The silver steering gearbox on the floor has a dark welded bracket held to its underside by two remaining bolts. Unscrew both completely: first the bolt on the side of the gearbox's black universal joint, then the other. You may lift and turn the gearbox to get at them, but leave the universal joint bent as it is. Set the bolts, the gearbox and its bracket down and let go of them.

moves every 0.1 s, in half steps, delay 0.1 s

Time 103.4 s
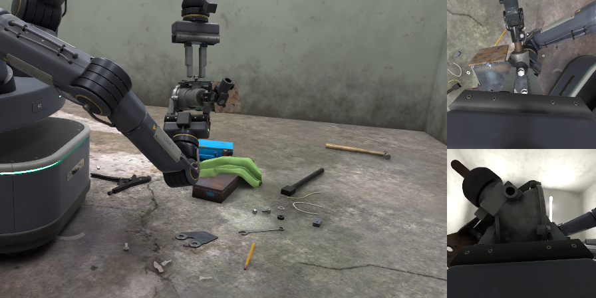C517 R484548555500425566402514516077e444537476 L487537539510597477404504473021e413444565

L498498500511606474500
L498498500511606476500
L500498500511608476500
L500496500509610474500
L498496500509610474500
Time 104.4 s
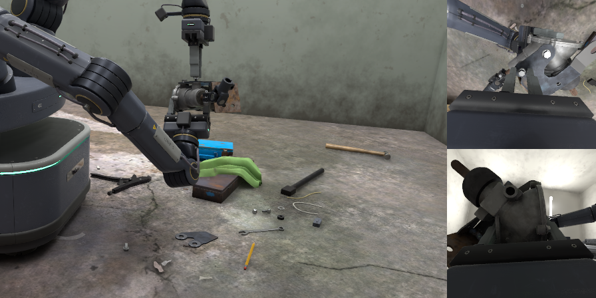C517 R484548555500425566402514516077e444537476 L487537539509597477527520594021e420443584

L498498500511610474500
L498498500511606474500
L500498500511608474500
L498498500511608474500
L498498500511606474500
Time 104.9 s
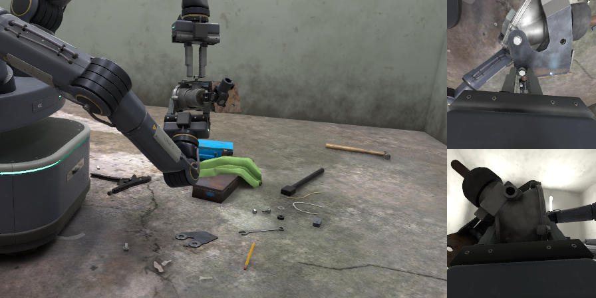C517 R484548555500425566402514516077e444537476 L487537539509597477597497526021e423446592

L498498500511608474500
L498498500509606474500
L498498500509608474500
L498498500511608474500e514516518
L500498500511608474500
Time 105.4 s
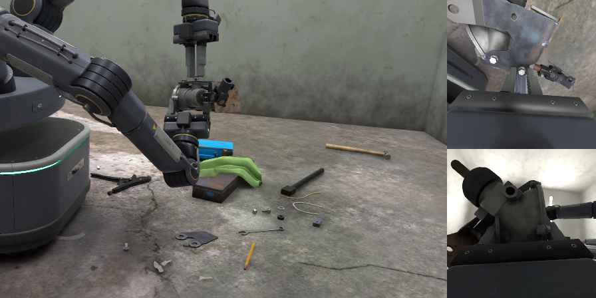C517 R484548555500425566402514516077e444537476 L487537539509597477570477432021e427449600

L500498500511610472500
L500498502509608474500
L498498500511610474500
L500498500509582480500
L498498500504540490500
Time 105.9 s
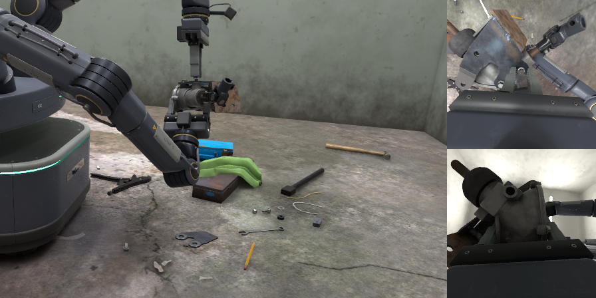C517 R484548555500425566402514516077e444537476 L487537539509597477474480406021e430454606

L498498500500510496500
hold
hold
L500498500500498500479
hold
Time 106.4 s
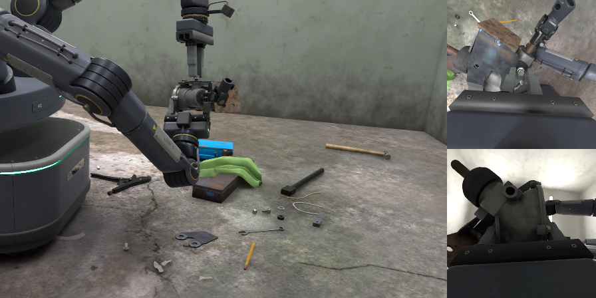C517 R484548555500425566402514516077e444537476 L487537539510597477456484412021e431455607

L498498500
hold
hold
hold
L498496498498476506500
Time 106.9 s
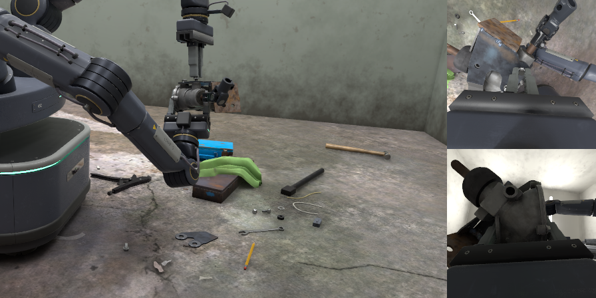C517 R484548555500425566402514516077e444537476 L487537539510597477457484411011e431455607

L498496498494434516500
L498496498489402524500
L498498500487392526500
L498498500489394526500
L498498498489392526500
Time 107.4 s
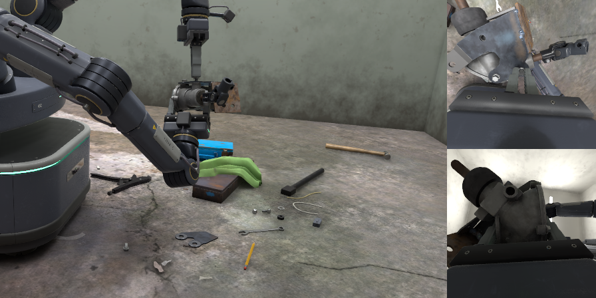C517 R484548555501425566402514516077e444537476 L487537539510597477519476405011e429452604

L498496498489390526500
L498496500489392526500
R498488504 L498498500489390528500
L498498500489392526500
L498498500489390526500
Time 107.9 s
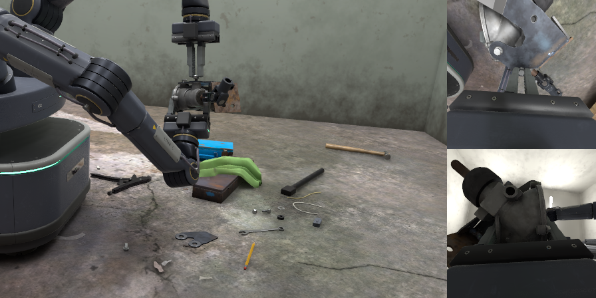C517 R484548555501425566402514516077e444537476 L487537539509597477597486480011e425447597

L496498500489390526500
L496498500489390528500e487490466
L496498500489394528500
L498498500489392526500
L498498500489392526500
